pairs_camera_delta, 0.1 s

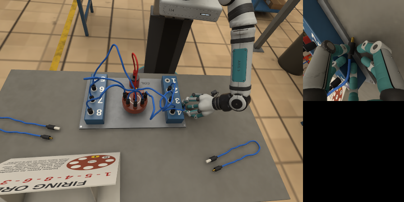R 179 30 848, -70 12 70, -14 95 -30, 36, tips 0 -26 147, 25 -8 147, 15 21 147, -15 21 147, -25 -8 146. Base. Camera 1537, 12 -53 -84

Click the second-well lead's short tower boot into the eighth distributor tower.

position x=+0 y=+0 z=+0 grip=-2 thumb thumb_x=+0 thumb_y=+2 thumb_z=+0 index index_x=+0 index_y=+0 index_z=+0 middle middle_x=+0 middle_y=+0 middle_z=+0 ring ring_x=+1 ring_y=-2 ring_z=+0 little little_x=+1 little_y=+0 little_z=+0 | base forward=+0 left=+0 turn_left=+0.0
